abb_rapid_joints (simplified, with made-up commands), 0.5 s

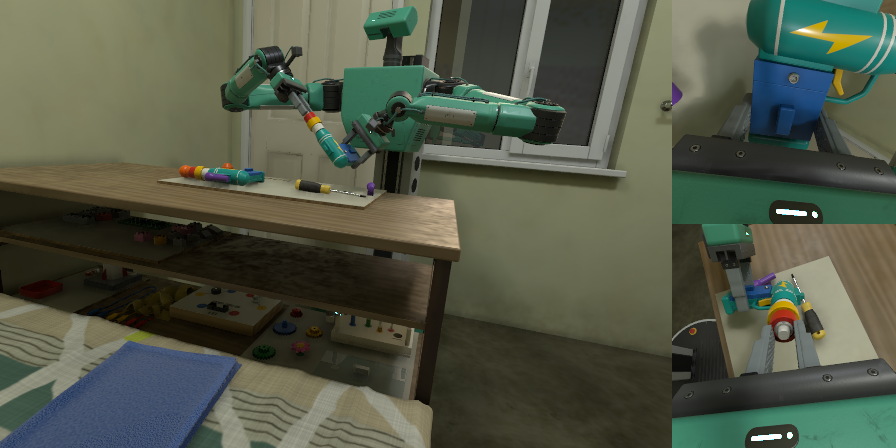R joints 81 43 -71 110 107 -63 -31, 541 -40 991, -1 71 -71, 100 7 5, 23. L joints 69 53 -77 124 96 -52 64, 463 71 874, 0 -71 -71, 1 -71 71, 64. Torso joints 532. Camera 1447 623 921, -84 -49 -23, -52 85 8
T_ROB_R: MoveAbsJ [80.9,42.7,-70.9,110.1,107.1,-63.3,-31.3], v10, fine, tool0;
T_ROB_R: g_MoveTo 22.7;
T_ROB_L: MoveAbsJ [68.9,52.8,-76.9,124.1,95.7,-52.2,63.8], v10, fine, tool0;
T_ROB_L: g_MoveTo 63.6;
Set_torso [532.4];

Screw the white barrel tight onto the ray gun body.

T_ROB_R: MoveAbsJ [76.9,41.4,-65.8,109.9,104.7,-66.7,-93.0], v50, fine, tool0;
T_ROB_L: MoveAbsJ [68.9,52.9,-76.8,124.2,95.7,-52.1,63.8], v10, fine, tool0;
T_ROB_L: g_MoveTo 53.6;
